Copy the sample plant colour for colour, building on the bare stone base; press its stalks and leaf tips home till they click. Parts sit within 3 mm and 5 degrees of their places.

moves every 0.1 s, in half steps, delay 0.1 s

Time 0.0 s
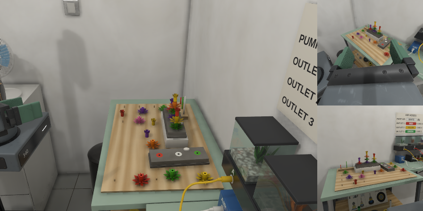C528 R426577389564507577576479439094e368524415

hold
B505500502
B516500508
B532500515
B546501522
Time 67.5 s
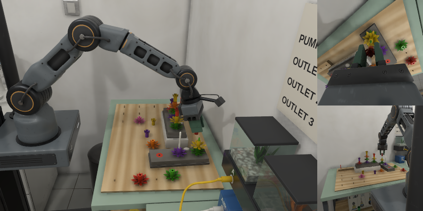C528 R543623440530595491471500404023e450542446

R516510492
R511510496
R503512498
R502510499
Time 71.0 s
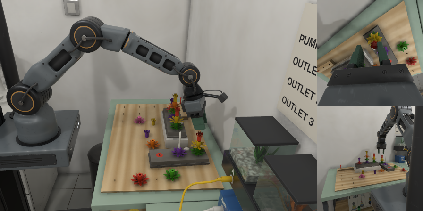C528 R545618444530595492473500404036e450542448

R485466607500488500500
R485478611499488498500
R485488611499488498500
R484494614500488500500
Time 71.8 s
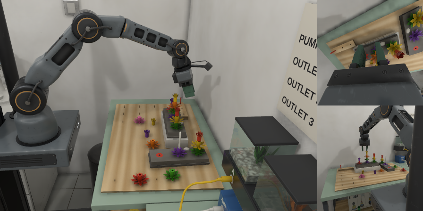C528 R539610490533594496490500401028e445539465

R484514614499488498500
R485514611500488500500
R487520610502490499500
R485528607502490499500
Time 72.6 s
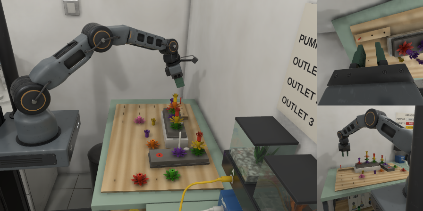C528 R532620536535594501504499400028e448555486

R494576541502500499500
R499560517
R499534503
hold
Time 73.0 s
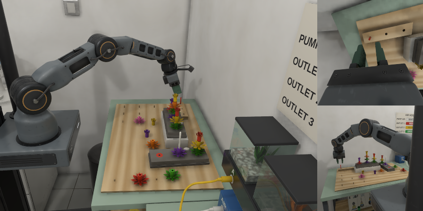C528 R531635546535594502505500400028e450565493

hold
hold
hold
hold
R510524501500500500496
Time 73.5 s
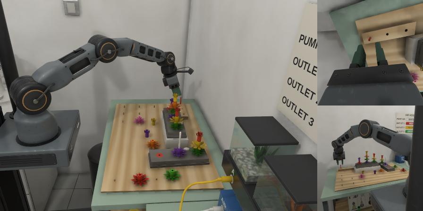C528 R531636546535594502505500400028e450565493

R517546501
R514554501
R506542499
R500522500
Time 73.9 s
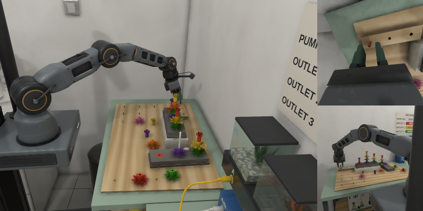C528 R533644546535594502505500400028e452571494

R500508500
hold
R500500500500500500476
R500500500
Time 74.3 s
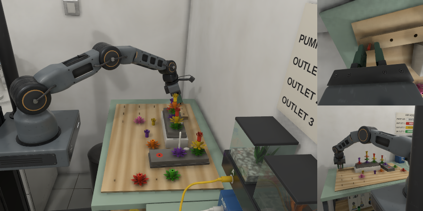C528 R533647546535594502505500400024e453573494

hold
hold
hold
hold
hold
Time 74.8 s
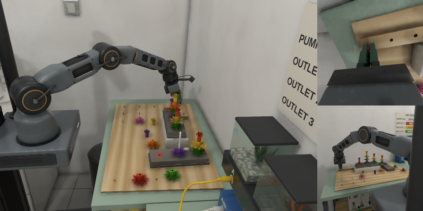C528 R533647546535594502505500400005e453573494

R500482500
R496464500
R473452498500496500500
R445454493500492500500
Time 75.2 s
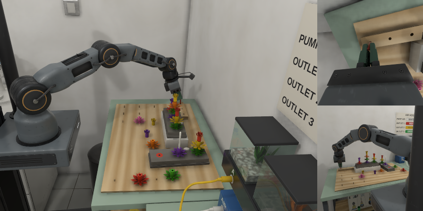C528 R533642546536593502505500400005e452571494

R427456471500492500500
R422462447498494501500
R433464426498496501500
R444462414
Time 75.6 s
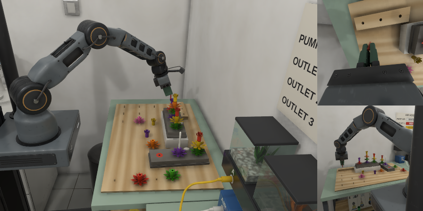C528 R518633538536593504511500401005e443551489

R455464406501502502500
R461468400501504502500
R467474394498508501500
R471480394498510501500
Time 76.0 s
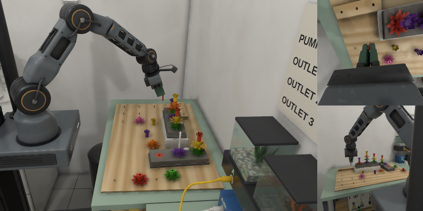C528 R508626519536593504510501400005e433535476

R474486390498512501500
R479490391498512501500
R482492387498514501500
R485494388500516500500
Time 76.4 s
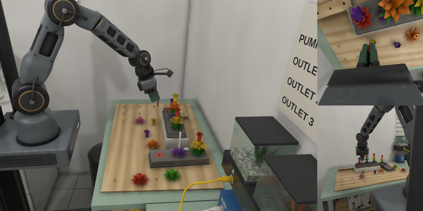C528 R503623496536593501501500400005e425527465

R486498387500518500500
R487502389498520501500
R492506389498520501500
R496512388498522501500
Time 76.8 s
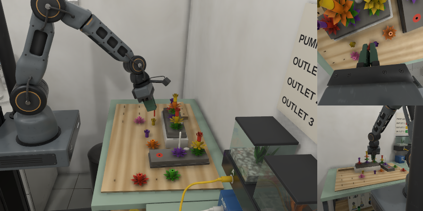C528 R500623473535594496488500401005e419523456

R504522390498522501500
R514532394500520500500
R521544399500520500500
R521550411497518499500
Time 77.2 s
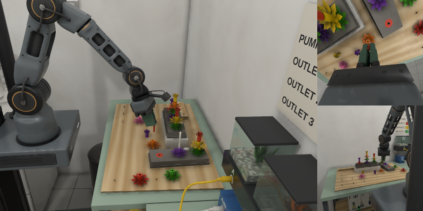C528 R501628451534594492474501403005e421523451

R514546429497514499500
R505534450499510498500
R501520471
R501508486500502500500
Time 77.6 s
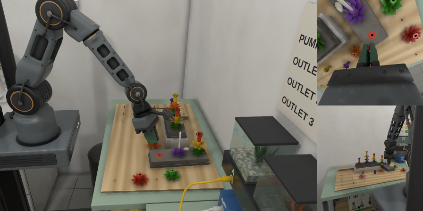C528 R503636438533593488465500406005e429526446

hold
hold
R500502500
hold
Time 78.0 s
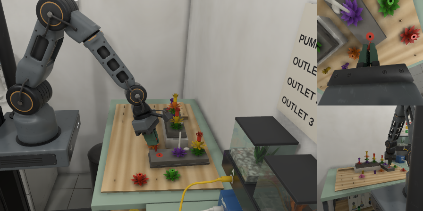C528 R503637437533594488465500406005e430527446

hold
hold
R510502497
R518506491
R518510491
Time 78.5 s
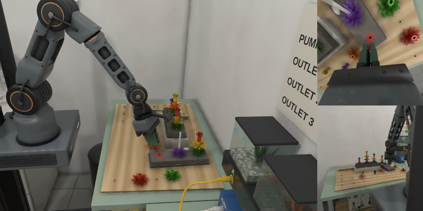C528 R505637436533594488465500406005e431527446

R513510495
R505510497
R502510499
R500514500
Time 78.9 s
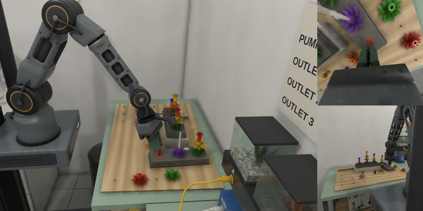C528 R507640435533594488465500406005e434529445

R500516500
R500510500
R500502500
hold
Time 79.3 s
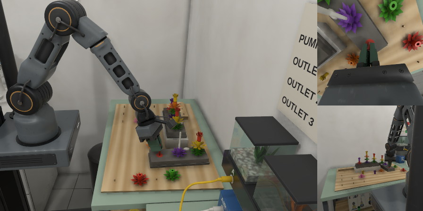C528 R507642435533594488465500406005e436530445

hold
R500508500
R500514500
R500516500
R500514500
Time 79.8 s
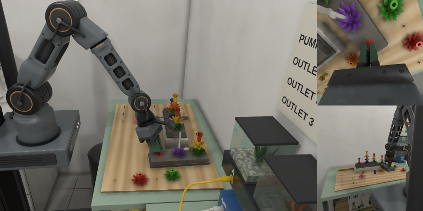C528 R507644435533594488465500406005e437531445

R500516500
R500518500
R500518500
hold
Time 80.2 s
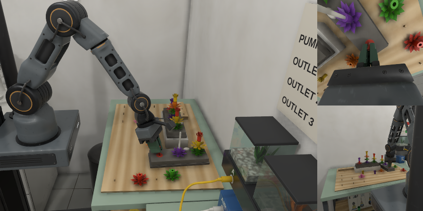C528 R507644435534593487465500406005e437531445

hold
R500510500
R500504500499500503519
R500502500
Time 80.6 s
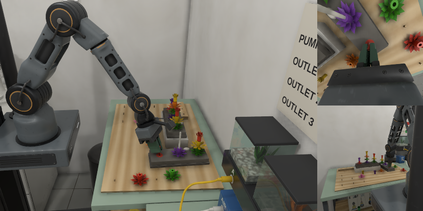C528 R507644435534593487465500406005e437531445

R500502500501500502500
hold
hold
hold
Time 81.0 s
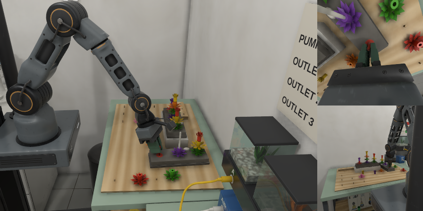C528 R507644435533593488465500406013e437531445

hold
hold
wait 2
R500484500
R498464501
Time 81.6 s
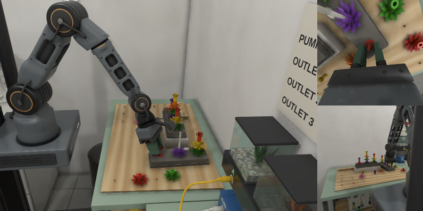C528 R507644435533594488465500406024e436531445

R487446505
R471442506500500500518
R451464492501504502500
R440494470500510504500
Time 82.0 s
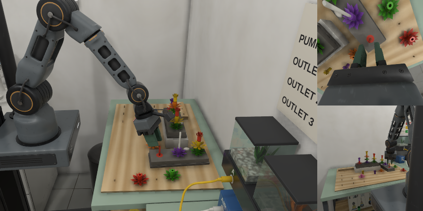C528 R504634436533593488465500406024e428526445

R459514438501518506500
R483520412503524505500
R496526400503526505500
R496528407502524503500
